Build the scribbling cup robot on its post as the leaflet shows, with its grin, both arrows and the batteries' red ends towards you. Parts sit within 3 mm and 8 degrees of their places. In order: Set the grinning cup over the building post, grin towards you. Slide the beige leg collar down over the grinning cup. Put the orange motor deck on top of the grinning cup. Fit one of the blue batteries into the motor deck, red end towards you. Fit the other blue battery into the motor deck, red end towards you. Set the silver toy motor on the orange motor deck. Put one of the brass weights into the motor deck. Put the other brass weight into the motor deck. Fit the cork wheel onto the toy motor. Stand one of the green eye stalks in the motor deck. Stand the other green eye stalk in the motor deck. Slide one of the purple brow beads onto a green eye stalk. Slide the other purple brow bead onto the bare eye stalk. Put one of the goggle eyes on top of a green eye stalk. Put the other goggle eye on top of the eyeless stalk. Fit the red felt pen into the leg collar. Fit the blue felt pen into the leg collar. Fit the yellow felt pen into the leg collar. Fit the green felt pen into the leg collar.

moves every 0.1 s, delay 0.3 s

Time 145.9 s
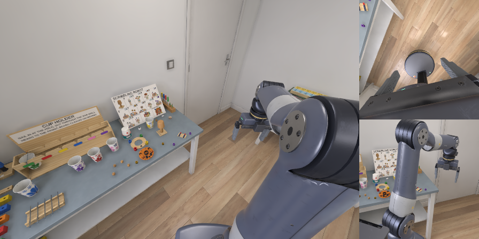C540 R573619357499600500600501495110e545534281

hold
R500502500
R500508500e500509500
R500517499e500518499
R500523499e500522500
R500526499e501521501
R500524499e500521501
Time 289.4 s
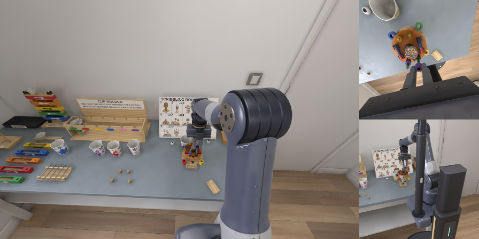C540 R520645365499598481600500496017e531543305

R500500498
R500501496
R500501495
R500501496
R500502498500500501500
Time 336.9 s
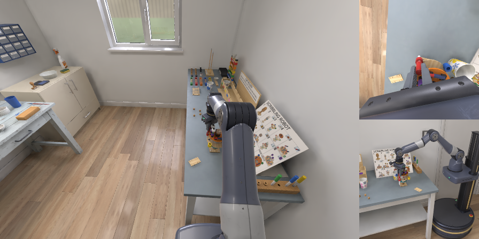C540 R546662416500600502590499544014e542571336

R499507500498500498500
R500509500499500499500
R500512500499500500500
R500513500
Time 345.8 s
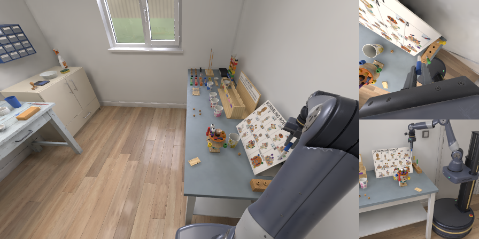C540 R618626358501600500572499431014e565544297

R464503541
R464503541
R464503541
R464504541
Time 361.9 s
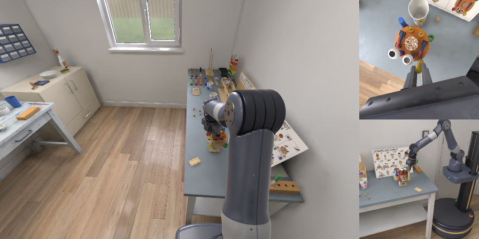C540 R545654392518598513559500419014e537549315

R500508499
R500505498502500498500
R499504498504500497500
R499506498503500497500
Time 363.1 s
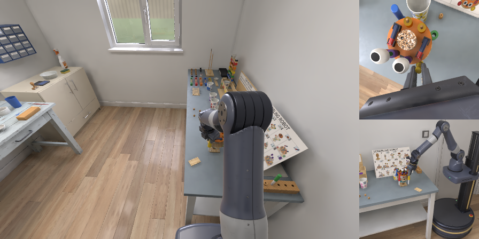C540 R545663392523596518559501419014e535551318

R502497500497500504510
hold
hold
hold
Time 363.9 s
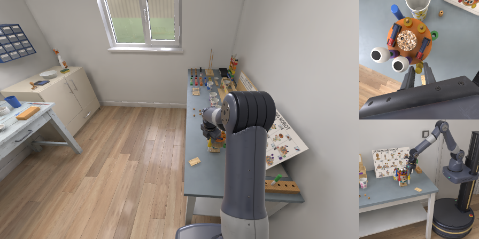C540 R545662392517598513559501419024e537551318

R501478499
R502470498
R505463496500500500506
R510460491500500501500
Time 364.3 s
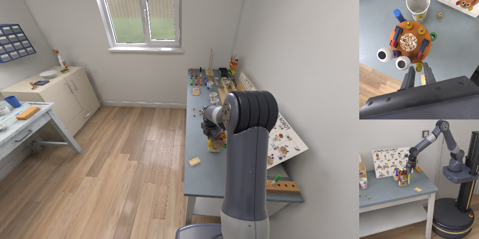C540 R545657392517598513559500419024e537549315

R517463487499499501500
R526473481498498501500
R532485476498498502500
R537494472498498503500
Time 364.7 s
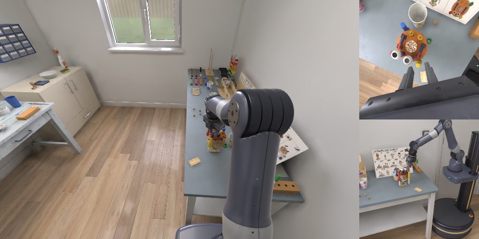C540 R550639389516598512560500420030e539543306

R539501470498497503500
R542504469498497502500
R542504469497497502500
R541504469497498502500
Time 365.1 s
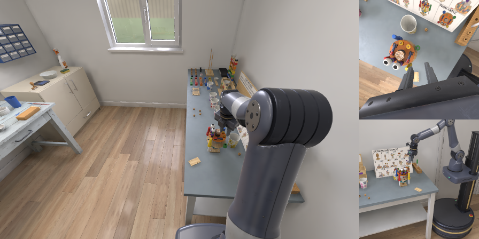C540 R565636378512599510563501422030e544539297

R541504469497498503500
R541504468497497502500
R541504469498497502500
R541504469498497502500
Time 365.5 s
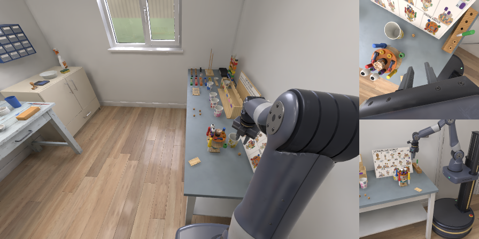C540 R580637366508599508565500424030e550538292

R542504469497498502500
R541505469497498502500
R540506470497497502500
R536512473497497502500
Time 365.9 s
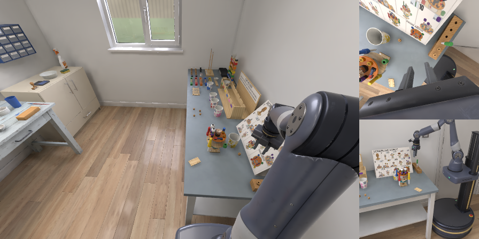C540 R598639353504600505569501428030e556538289

R532518476498498502500
R523525483498499501500
R514529490
R505524496
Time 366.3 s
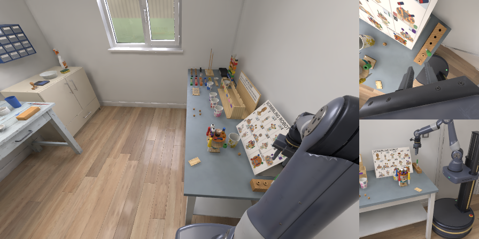C540 R616645339500600501572501430030e565541289

R501516499
R500509499
hold
hold
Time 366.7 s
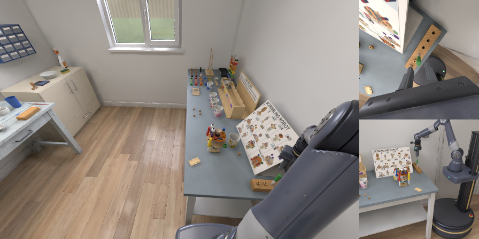C540 R620654337500600500572500431030e571544292

R499499500
hold
hold
R499500500
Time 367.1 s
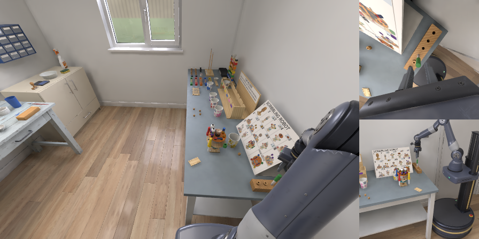C540 R620656337500600500572500431030e571544292

R499500501
hold
hold
hold
R498507499500499500500
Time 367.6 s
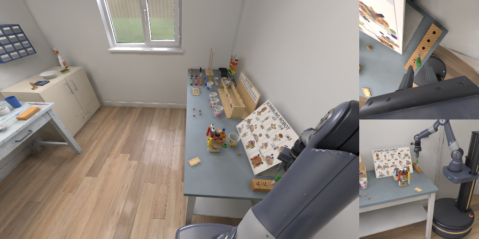C540 R620656337500600500572500431030e571544292

R497516499
R498522499
R499523499
R499517499
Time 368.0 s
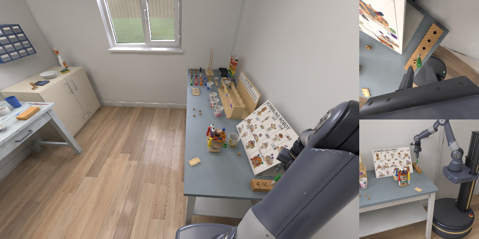C540 R619661337500600500573500431030e572545294

R500508500
R500503500
hold
hold
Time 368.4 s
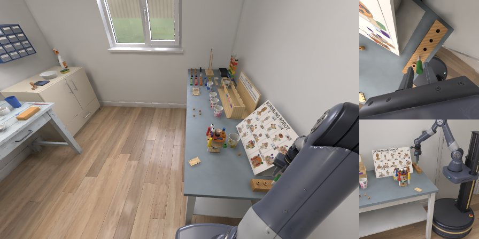C540 R619667337500600500573500431030e575548296

R500499499500500500470
hold
hold
hold
hold
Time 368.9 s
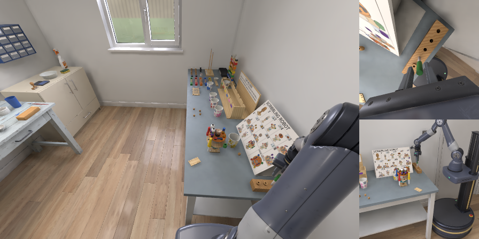C540 R619667337500600500573500431018e575548296

hold
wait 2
R499491500
R499481500
R500474499
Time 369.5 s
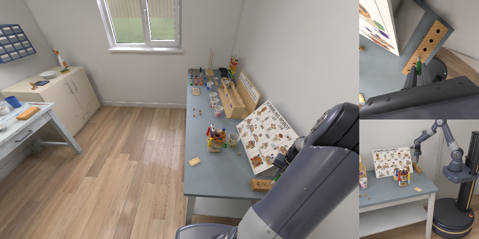C540 R619667337500600500573500431014e575548296

R499471500
R496467503500498500500
R492465508500494500500
R484471516500489500500
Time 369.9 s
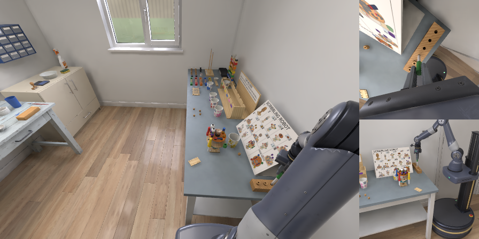C540 R619655337500600500573500431014e571544293

R476478525500484501500
R469485533500479501500
R466491536500476500500
R464494538500475500500
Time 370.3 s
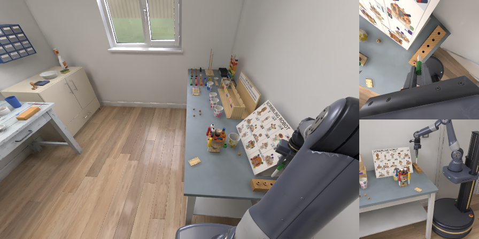C540 R611643346500600500585500447014e564541291

R463494538500474501500
R464494538500475501500
R464494538500475501500
R464494538500475501500
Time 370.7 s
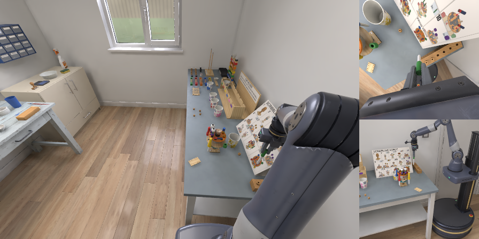C540 R595641362500600499598500482014e559542297

R465494537500475500500
R464495537500475500500
R466496535500477500500
R473501529500481501500
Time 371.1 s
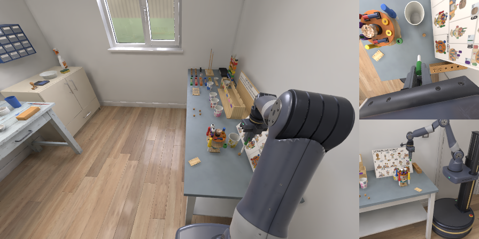C540 R580638379500600498598500520014e554545305

R481505520501486501500
R490507510501493500500
R497506503
hold
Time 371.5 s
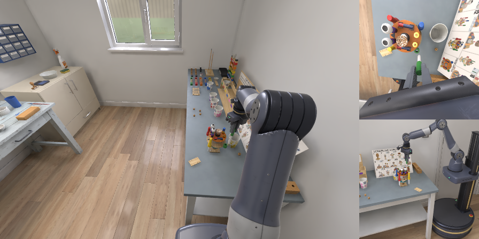C540 R569639390500600499590501544014e551549313

hold
hold
hold
hold
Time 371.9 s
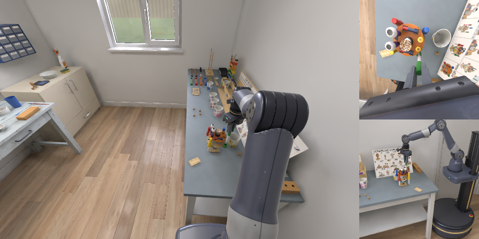C540 R569641390500600499590500544014e550550315

R501499498
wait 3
R499504499
R499509498
R499512498
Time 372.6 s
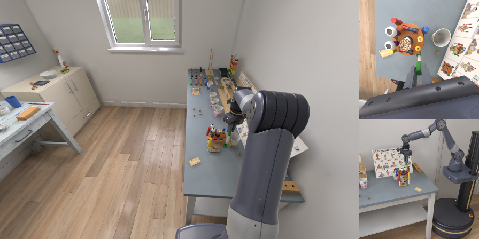C540 R569641390500600499590500544014e550550314

R500514499
R500518500
R501521500
R501522500
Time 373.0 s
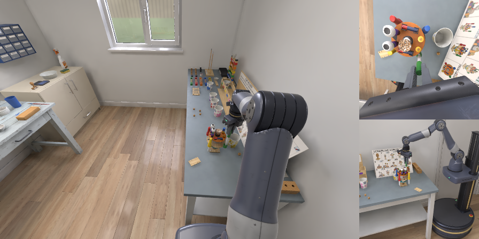C540 R569646390500600499590500544014e551551316

R501523499
R500522499
R500519499
R500513499
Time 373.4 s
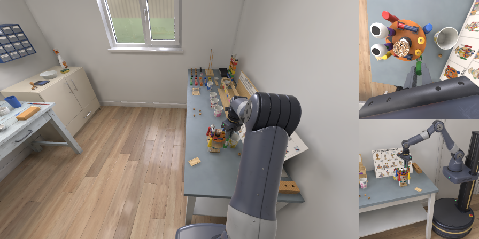C540 R569657390500600499590501544014e552554319

R500508499500499501500
R501504498502499502500
R502504498504500503500
R502505498503500503500
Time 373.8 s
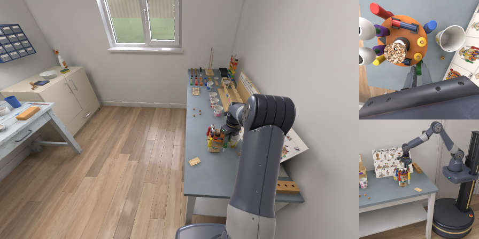C540 R569663390499600499589501545014e552556322

R501507498501500502500
R501509498500500501500
R500511498
R500512498
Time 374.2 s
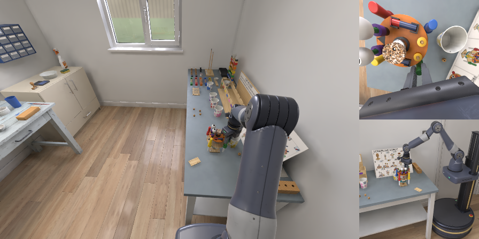C540 R569664390495600503589503545014e554556321

hold
hold
R500504498498500499500
R499498499497500498500
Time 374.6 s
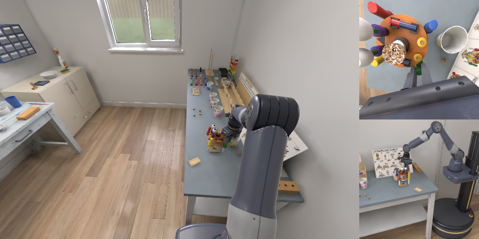C540 R569664390495600504589502545014e554556322

R499497499496500497500
R499497499496500497510
R500497499
R500498500499500499500
hold
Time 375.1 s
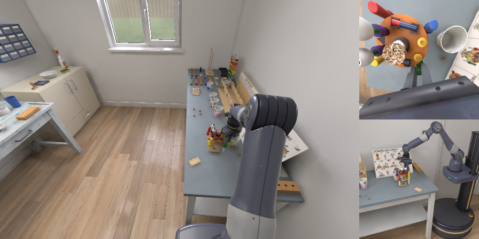C540 R569663390498600500589502545014e553556322

R500499499
R500494499
R500489499
R500483499
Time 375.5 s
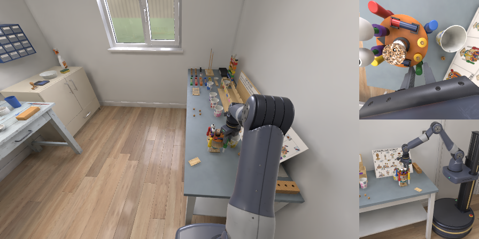C540 R569663390500600498589501545024e552557322

R501479497
R503472489
R505466478501500500540
R507462468501500500540
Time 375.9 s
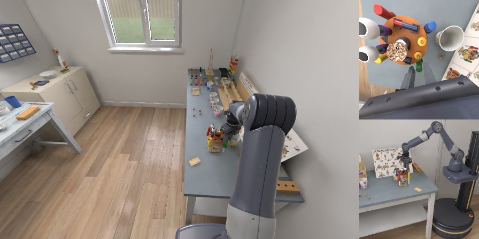C540 R569657390500600498589501545024e552554319

R509462462500500500540
R509464462500500500540
R508467464500500500533
R506475472500500500500
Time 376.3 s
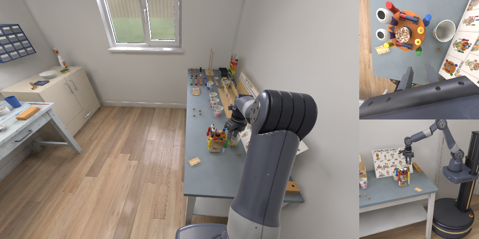C540 R572641378500600499589501545047e550544305

R505484482
R502492491
hold
R500499500
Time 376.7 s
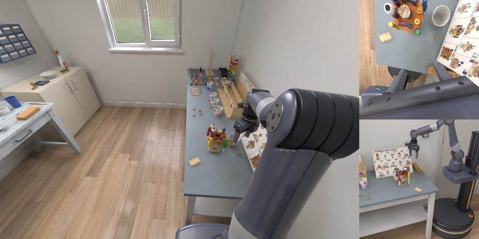C540 R575630366500600500589500545080e548538292

hold
hold
hold
hold
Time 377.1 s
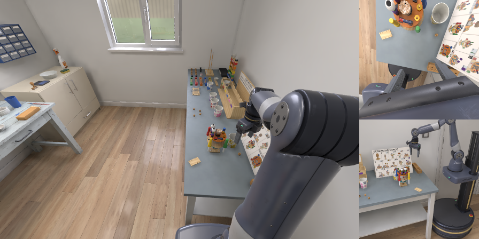C540 R575629365500600500589500545080e548538292

R500500500
hold
hold
hold
